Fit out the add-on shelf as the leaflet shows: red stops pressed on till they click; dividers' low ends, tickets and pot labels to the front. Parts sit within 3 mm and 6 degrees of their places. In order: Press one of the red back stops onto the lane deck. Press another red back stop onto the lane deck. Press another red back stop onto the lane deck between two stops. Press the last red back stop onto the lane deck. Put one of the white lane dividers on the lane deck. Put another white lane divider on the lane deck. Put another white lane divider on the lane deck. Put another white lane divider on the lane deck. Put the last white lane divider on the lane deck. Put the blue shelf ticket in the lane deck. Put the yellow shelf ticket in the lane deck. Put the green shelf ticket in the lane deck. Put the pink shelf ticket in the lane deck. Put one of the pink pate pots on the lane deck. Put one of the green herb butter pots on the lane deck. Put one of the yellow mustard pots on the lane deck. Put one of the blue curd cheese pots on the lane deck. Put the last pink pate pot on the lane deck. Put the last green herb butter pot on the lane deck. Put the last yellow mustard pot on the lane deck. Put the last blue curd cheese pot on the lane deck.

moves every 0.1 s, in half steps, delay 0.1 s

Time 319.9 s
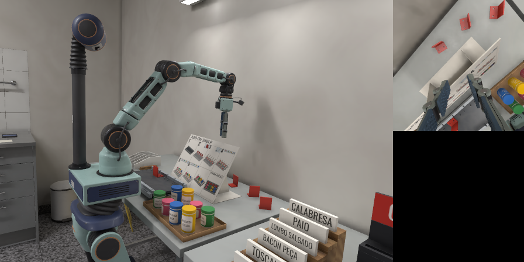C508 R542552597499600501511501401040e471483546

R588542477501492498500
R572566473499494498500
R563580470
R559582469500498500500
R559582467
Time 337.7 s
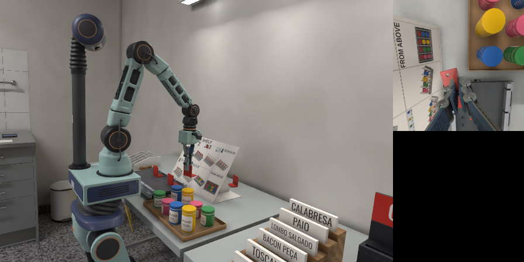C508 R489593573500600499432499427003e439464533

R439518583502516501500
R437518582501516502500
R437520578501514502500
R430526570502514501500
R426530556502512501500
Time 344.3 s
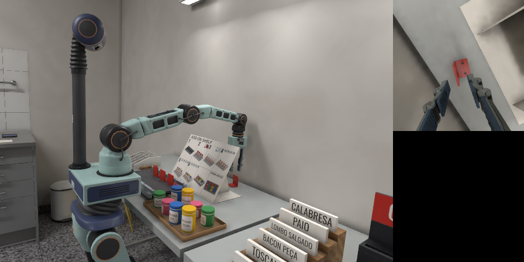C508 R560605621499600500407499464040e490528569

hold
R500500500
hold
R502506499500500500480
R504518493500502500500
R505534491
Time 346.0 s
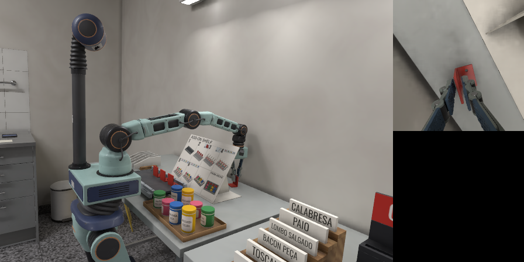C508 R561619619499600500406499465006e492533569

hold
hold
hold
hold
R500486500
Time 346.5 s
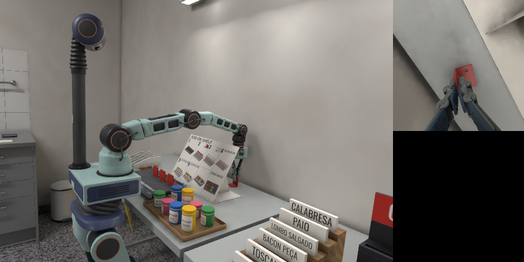C508 R561619619499600500406499465003e492533569

R498466499
R491438502500490500500
R484414504500480500500
R478402504499474502500
R476396504499468502500
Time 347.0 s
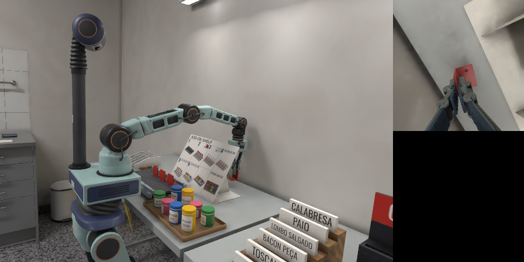C508 R558603620500600500410500456003e488521567

R474396503500466500500
R474394505500466500500
R474396503499466502500
R474396505499466502500
R467396505500464500500
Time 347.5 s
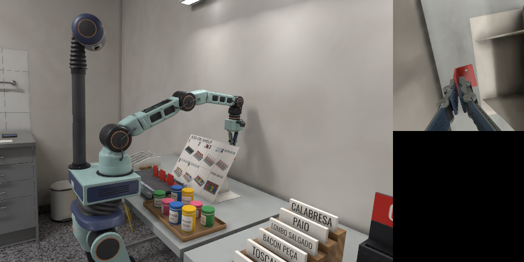C508 R552575621499600501429500429003e483509566

R461398506500462500500
R451404505500458500500
R442412507498454501500
R427420507498450501500e463446483
R417436508499446502500e454430470
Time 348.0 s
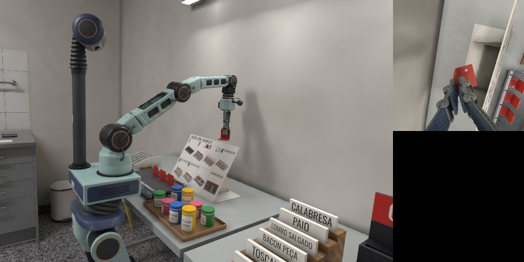C508 R538548623499600500463500407003e475496564

R409458507500444500500e444424463
R400480509500440500500e440430462
R399504511499438502500
R403524512499438502500
R407540513499436502500
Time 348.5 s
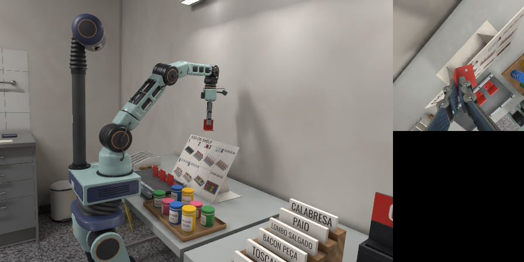C508 R512542625500600500519500402003e459478554

R407550513499436502500
R409558514501436502500
R415562513502438501500
R416566512500440500500
R418568512499440502500
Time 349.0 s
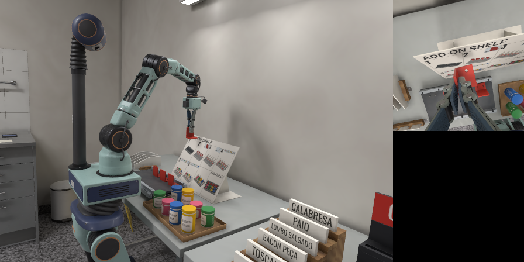C508 R487557628500600500572500430003e451472550

R419570515499440502500
R420570513500442500500
R420568513502442501500
R417570514501440502500
R419570515500440500500
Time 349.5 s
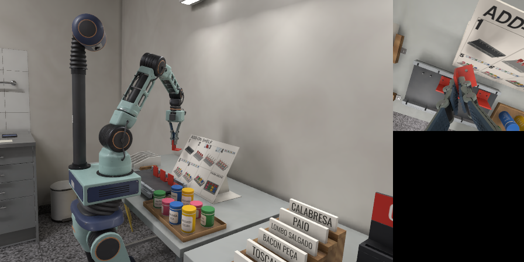C508 R465577632500600500598500480003e450473553

R417572514500440500500
R418568512501442502500
R420568511501442502500
R422566511500442500500e511528543
R426564512500446500500e508532544
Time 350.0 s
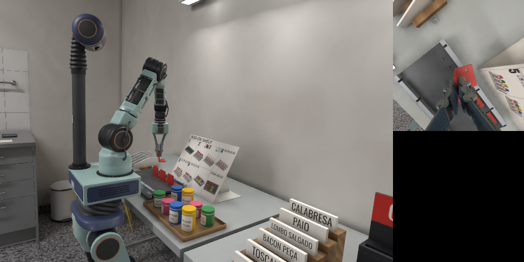C508 R442596635499600499593501537003e451480564

R450548509502464501500
R472532504501480502500
R489514501
hold
hold
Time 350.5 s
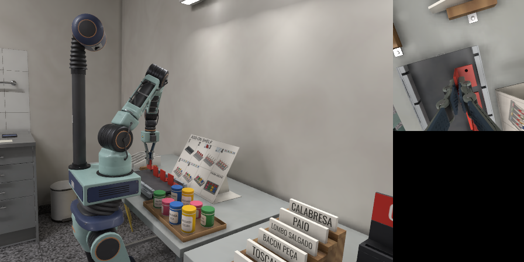C508 R432606637499600499581501558003e452484569

R502508501
R502518501
R500522500
R498522499
R500524500
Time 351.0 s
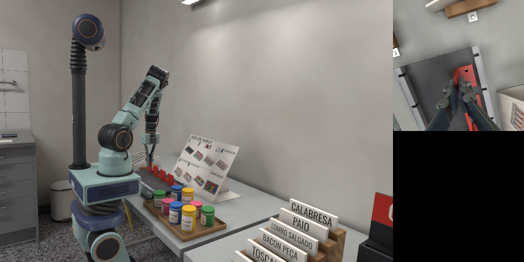C508 R433610637499600499581501558003e452485571

R500524500
R500524500
R502530501
R502530499
R502530499
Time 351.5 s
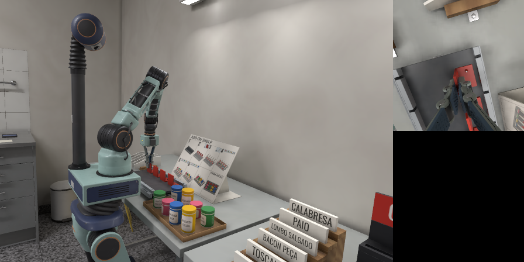C508 R432612637500600500582500558003e452486572

hold
hold
R502512499
R502498499
R502494499500500500500
hold
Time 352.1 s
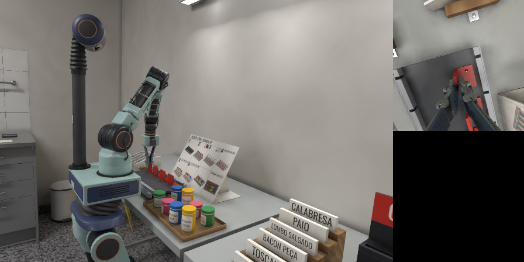C508 R432612637499600499581501558003e452486572

hold
R502494499500500500512
hold
hold
hold
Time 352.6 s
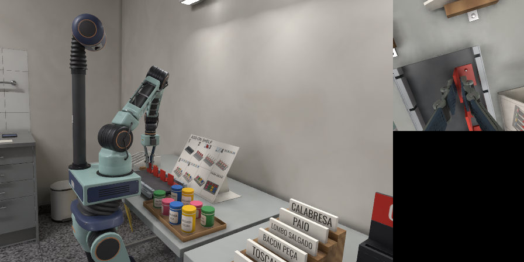C508 R433611637500600500581501558018e452486571

hold
hold
R500492500
R500478500
R500454500
R500432500
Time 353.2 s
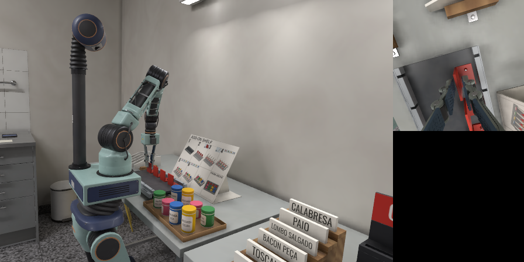C508 R433607637500600499582501558018e451483569

R500428500
R500446500
R500470500
hold
R500498500
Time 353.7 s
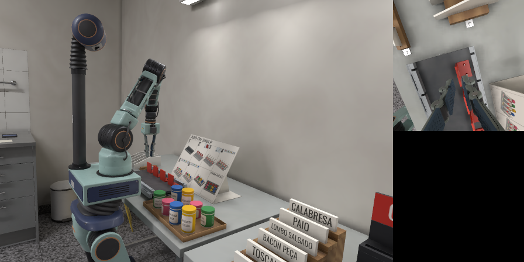C508 R433593637500600500581501558018e449478563

hold
hold
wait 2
B499503501
B497507503
B495512506
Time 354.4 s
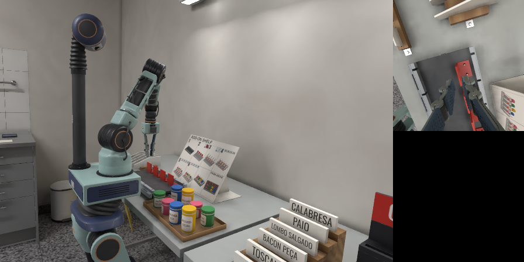C508 R431593637499600500581501558018e448478564

B494516508
B492520509
B491524511
B489527513
B488530514
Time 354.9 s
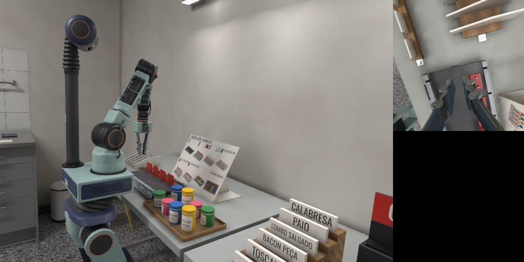C508 R416593645499600499579501561018e435478572

B487533515
B487535516
B486536516
B485537517
B485536517
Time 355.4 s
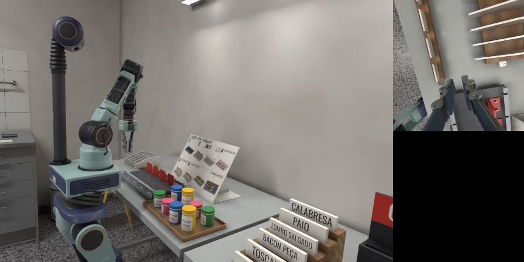C508 R390593655499600499575501566018e414478584

B486535516
B487535516
B487534516
B488531514
B489528513
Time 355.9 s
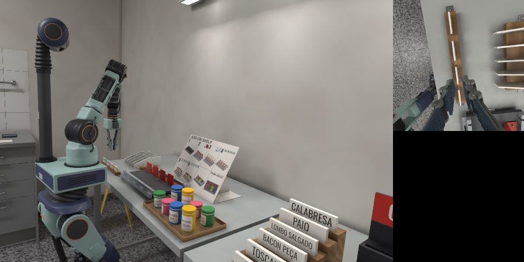C508 R364593664500600499571501571018e392479595

B490525512
B492521510
B494517508
B495512506
B497508504
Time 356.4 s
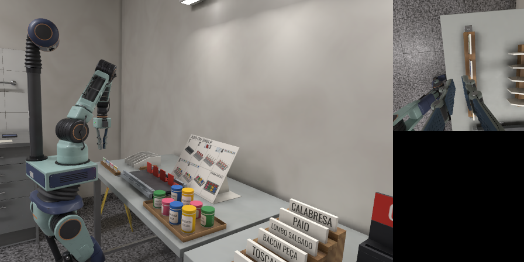C508 R349593669500600499568501573018e379478600

B498504501
hold
hold
hold
hold
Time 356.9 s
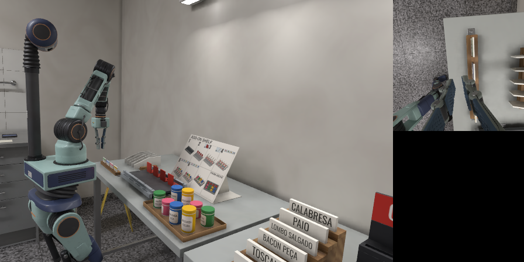C508 R348593669500600499568501573018e378478600

R512500502500508500518
R529502504500520500500
R554504508500536500500
R575506512500550500500
R585506515500558500500
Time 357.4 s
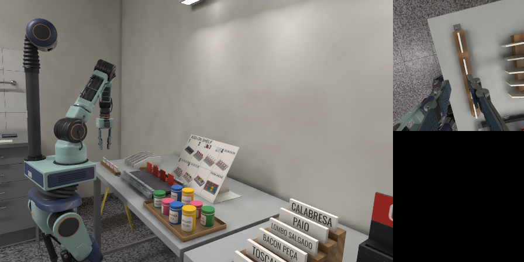C508 R358594671499600499585501553036e380478599

R590506513500562500500
R590506513500564500500
R592506514498564499500
R592508514498564499500
R592508514501562498500
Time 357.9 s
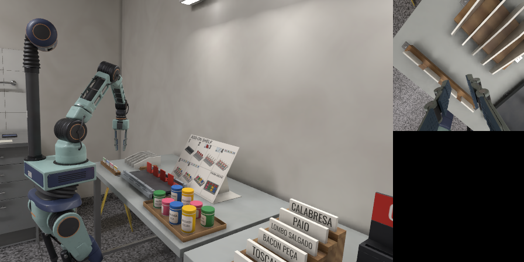C508 R383596675499600499600501495036e386481600

R592506514501564498500
R590506513501562498500
R592508514501562498500
R590508513500562500500
R587508514500562500500
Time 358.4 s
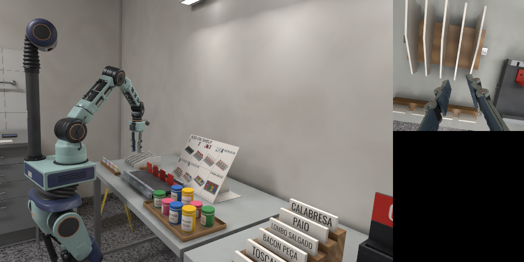C508 R408598679499600499579501439036e391486604

R579512514501556498500
R552520509501536498500
R525524504501516498500
R508516502
hold
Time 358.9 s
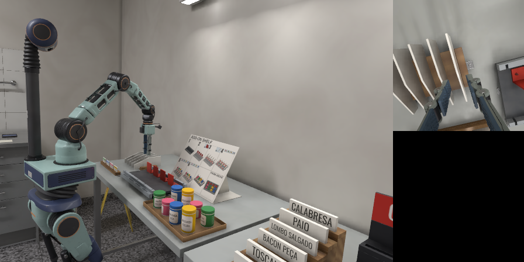C508 R421602681499600500558500419036e395492607

R498500499500500500500
hold
R500502500500500500482
R499514497
R498528495500502500500
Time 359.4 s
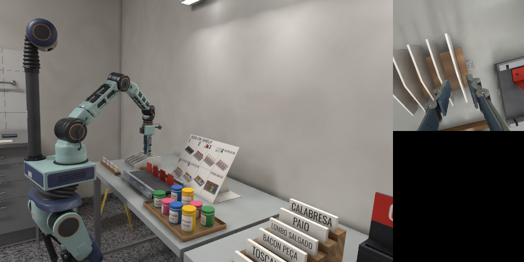C508 R420603681499600500558500419029e395492608

R497544496e512516508
R497554496
R501550498
R500536500
R500518500
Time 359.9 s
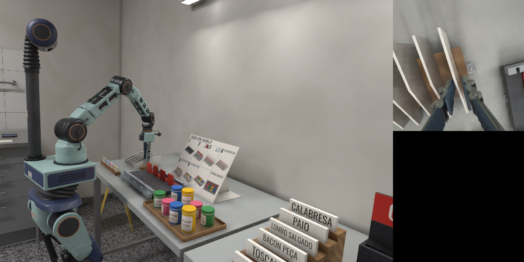C508 R420615680499600500557500418018e398497611

hold
hold
R500498500500500500482
hold
hold
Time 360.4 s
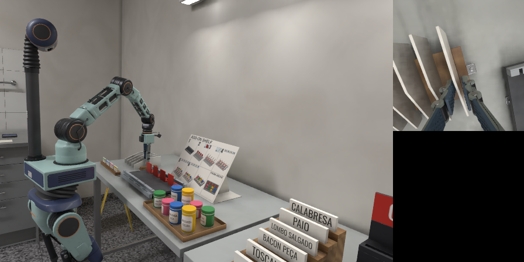C508 R420616680499600500557500418008e398497611

hold
R500500500
hold
hold
hold
R500486500
